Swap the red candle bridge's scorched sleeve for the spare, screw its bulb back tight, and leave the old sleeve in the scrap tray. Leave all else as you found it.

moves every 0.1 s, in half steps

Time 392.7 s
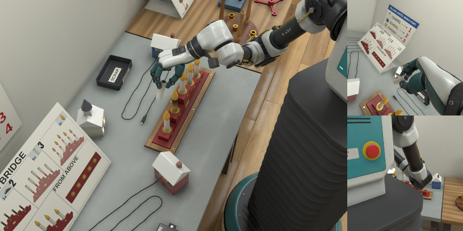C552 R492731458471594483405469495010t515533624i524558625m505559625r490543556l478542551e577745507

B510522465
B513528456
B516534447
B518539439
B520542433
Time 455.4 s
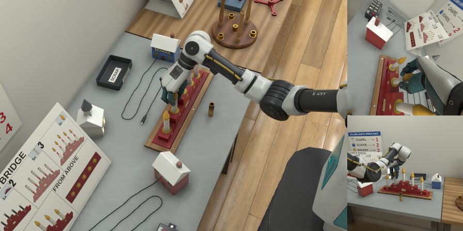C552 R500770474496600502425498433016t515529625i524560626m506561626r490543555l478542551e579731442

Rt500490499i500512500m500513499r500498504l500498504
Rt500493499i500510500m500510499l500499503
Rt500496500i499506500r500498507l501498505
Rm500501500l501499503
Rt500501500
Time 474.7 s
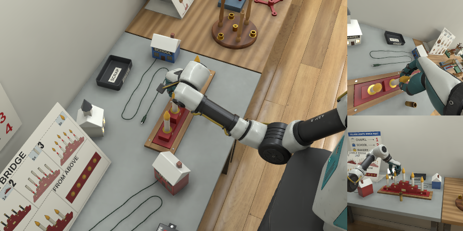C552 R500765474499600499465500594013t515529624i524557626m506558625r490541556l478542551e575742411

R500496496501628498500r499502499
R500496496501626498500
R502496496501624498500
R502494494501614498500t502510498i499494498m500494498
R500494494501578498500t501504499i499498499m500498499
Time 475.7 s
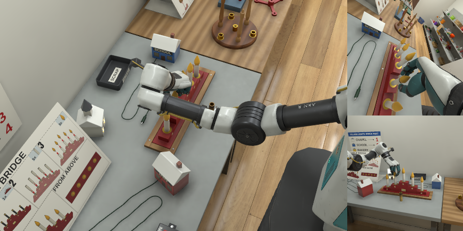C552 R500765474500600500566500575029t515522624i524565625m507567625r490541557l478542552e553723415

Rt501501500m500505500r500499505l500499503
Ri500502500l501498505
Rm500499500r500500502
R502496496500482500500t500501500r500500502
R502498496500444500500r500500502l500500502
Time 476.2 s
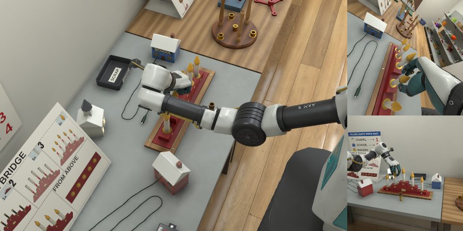C552 R500765474500600499560500580030t515524624i523569625m507569625r490541563l479539558e554723415

R502498496500408500500r500500502
R502496496502386501500r500500502
R502494496502378501500r500500502
R502496496502374501500
R499498497502374501500
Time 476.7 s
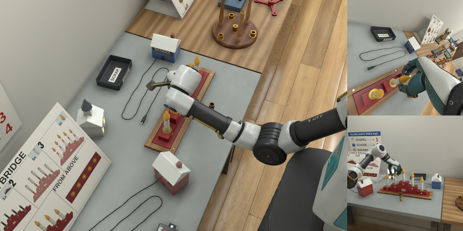C552 R500765474500600499470501595029t515525624i523569625m507569625r490541566l478539560e570740410

R499498497502372501500
R499496497500374500500
R500496496500372500500
R500496496500372500500
R500496496499370502500
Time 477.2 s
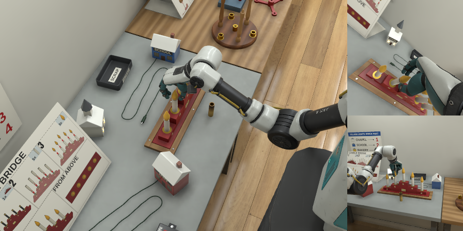C552 R500765474501600501402501521029t515525624i524569625m507569625r490541566l478539560e584743424

R500496496497372501500
R502496496496374500500
R502494496498376499500t500504500i500496500m500495500
R502494496497384501500
R502494496498392499500t500504500i500496500m500495500
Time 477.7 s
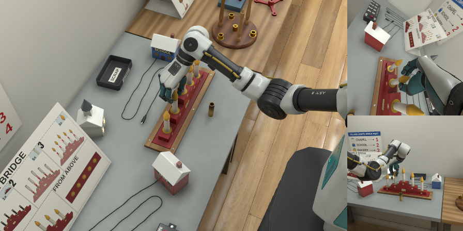C552 R500766474500600501429500429023t515527624i524566625m507565625r490541566l478539560e577730442

R503494497498420499500t500499500i500496500m500495500
R502492494498452499500i500496500m500495500
R504494495498482499500i500495500m500495500
Ri500495500m500495500
R503496499500502500500i500495500m500495500
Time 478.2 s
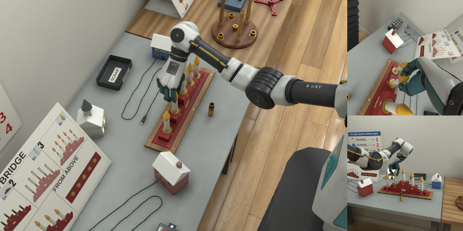C552 R500765473500600500453500412018t515526624i524559625m507559626r490541566l478539560e567720444

Ri500495500m500500499
R501498498500522500500t500503500i500499500m499498499
R503498499500556500500t500508499i499497499m499495498r500500499l501500499
R503498499500584500500t501513497i499495497m499493497r500500497l501500497
R503496499500606500500t501513496i499493497m500493497
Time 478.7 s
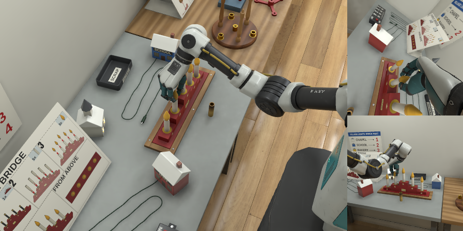C552 R500765474500600500423500436014t515529624i524558625m506557625r490541564l479539558e575728443

R501496498500618500500r500500497l501500497
R500496496502626501500t501511497r500500497
R500496496502626501500l500500498
R500496496502628501500i498494498r500500497l500500498
R500496496500630500500
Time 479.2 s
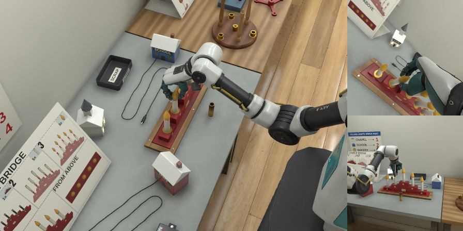C552 R500766474500600500405500532014t515529624i524558625m506557625r490540560l479539554e585743428

R500496496500630500500r500501497l500501498
R500496496502628501500
R502496496503628499500
R500496496503630499500t502511497r500501498l500501498
R500496496501628498500
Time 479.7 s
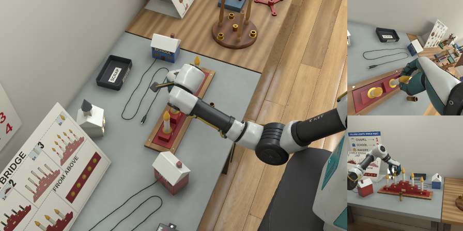C552 R500766474500600499481501598014t515529624i524558625m506557625r490542557l478541552e572741410

R500496496501628498500
R500496496500624500500r499502499l500501500
R500494496503618499500t502510497i499495498r499501500
R500494496501586498500t501504499i500498499m500497499
R500494496501544498500t500499500i500501500m500501500r501499500l500499500
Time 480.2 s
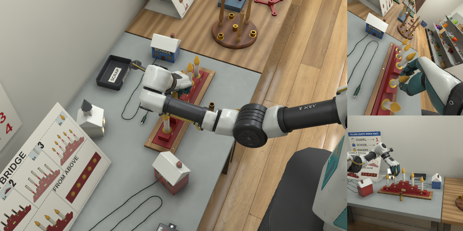C552 R500766474500600500564500577015t515528624i524558625m506558625r490543556l478542551e555724414

R500496496500514500500t500497500i500502500m500503500
Rt500496500i500504500m500504500
Rt500494500i500510500m500511500r500498502l500500501
Rt500498500m500511499r499499506l501499503
Rt500501500i500505500m500507499r499499505l501497504
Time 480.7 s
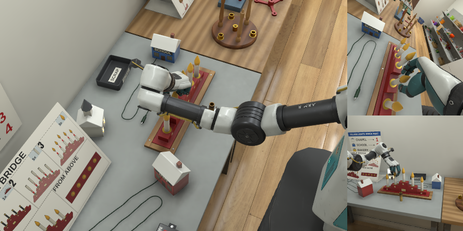C552 R500765474500600500566500575031t514523624i524569625m506570625r490540560l478540553e553723415

Rm500501500l501499505
Rr500500502
R503496497500488500500m500498500r500500502l500501503
R502496496500452500500m500499500r500500502l500500502
R502496496500414500500r500500502l500500502
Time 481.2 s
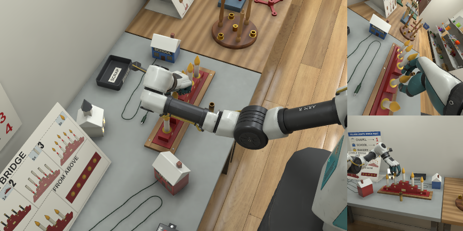C552 R500766474500600500550500586029t515525624i524569625m506569625r490540564l478539558e555726414

R502496496500390500500r500500502
R502496496500380500500r500500502
R502496496502374501500
R501496498502372501500
R501496498502372501500
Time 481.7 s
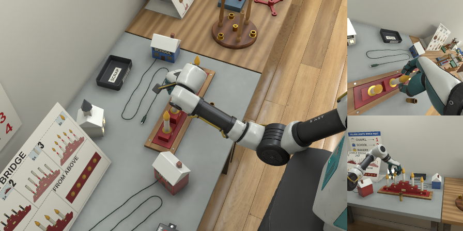C552 R500765474501600500454500589029t515525624i524569625m506569625r490540566l478540559e573742410

R499496497500372500500
R500496496499376502500
R500496496499376502500
R500496496499376502500
R500496496498374499500
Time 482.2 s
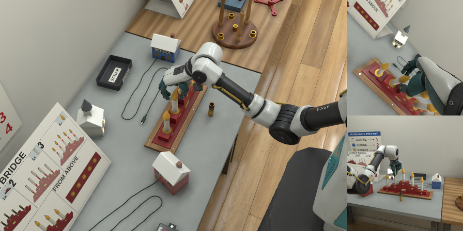C552 R500766474500600501400500507029t515525624i524569625m506569625r490540566l478540559e585743428

R502496496498374499500
R502496496498372499500t500502500i500497500m500497500
R502494496497380501500t500503500i500496500m500495500
R502494496496392500500t500503500i500496500m500495500
R503494497496408498500t500503500i500495500m500495500
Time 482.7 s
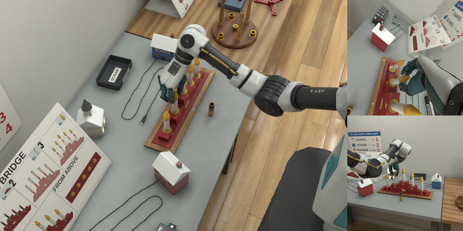C552 R500766473500600500438500422022t515528624i524565625m506564625r490540566l478540559e574727443

R504494495498442499500t500503500i500495500m500495500
R502494494500474500500t500500501i500495500m500495500
Rt500498500i500495500m500495500
R502494496500502500500i500495500m500500499
Ri499495500m500501500
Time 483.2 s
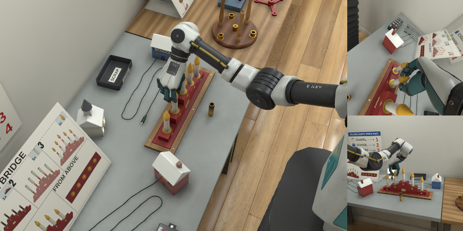C552 R500765473500600500453500412018t515526624i524558626m506560625r490540566l478540559e567720444

R503496499500514500500t500503500i499499500m500498500
R500498500500544500500t501509499i499497499m500495499r500500499l501500499
R501498498500576500500t501512498i499495498m500494498r500500497l501500497
R501498498500600500500t501512497i499493497m499493497
R501496498502616501500t501513497i498492497m499492497r500500497l501500497
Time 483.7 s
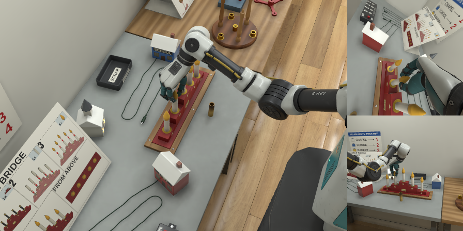C552 R500766473501600500415500447014t515529624i524557626m506559626r490540563l479540557e578730442

R501496498502624501500t502515496i498492497m499491496r500500497
R501496498501626503500t502516495i498491497l500500498
R501496498499626502500r500500497l500500498
R501496498500626500500l500500498
R501496498500626500500r500501497l500501498
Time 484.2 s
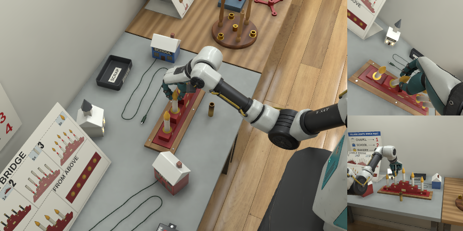C552 R500766474500600499411500545013t515530624i524557626m506559626r490540559l479540553e585744424

R501496498503624499500
R502496496503626499500
R502496496502628496500t501515495r500501499l500501499
R502496496501630498500
R502496496501628498500
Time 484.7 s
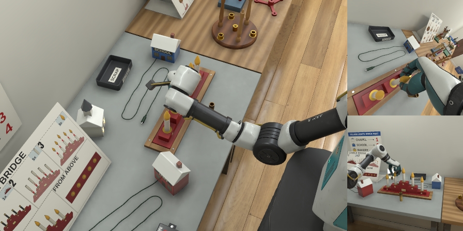C552 R500766474499600499493501600013t513530624i524557626m506559626r490542557l478542552e570740410

R502496496501626498500t503515496r499501499l500500499
R502496494501624498500
R504494495501604498500t504509498i499496498m500494497r500501500
R505494493499562497500t503501500i500501500m500498499r501500500l500500501
R504494495499524497500t502498500i500504501m500500499r501499501
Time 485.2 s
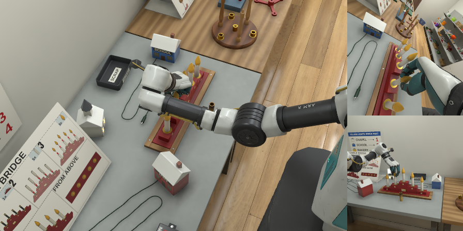C552 R500766474500600500565500576014t511530624i524556625m506562626r490542556l478541551e554724415

Rt501496500i500506501m500502499
R502494496500502500500t501492500i500511500m499508499r500499502l501500501
Rt502492500i500513499m500508500r499500503l500500503
Rt503498501i500509500m500505500r499499503l501498505
Rt502502501i500503500l500499503
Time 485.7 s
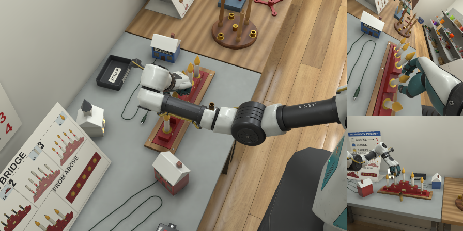C552 R500765474500600500566500575033t514522624i524571625m506569625r490541560l478540556e553723415

Ri500499500r500498504l501498503
Rt501499500i499501500m500503500l501499503
R502478496r500500502
R503456497i500502500r500500502l500500502
R503438497
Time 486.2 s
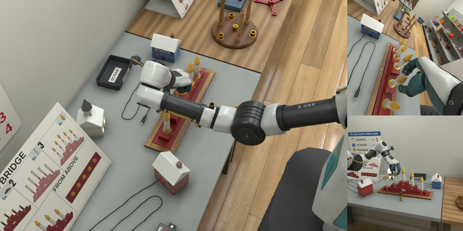C552 R500761474500600500566500575035t515522624i524572625m506572625r490539565l479539559e553722415

R506432496500498500500r500501502
R523446492500490500500
R545468491500482500500
R573488487501472498500
R590494488501464498500
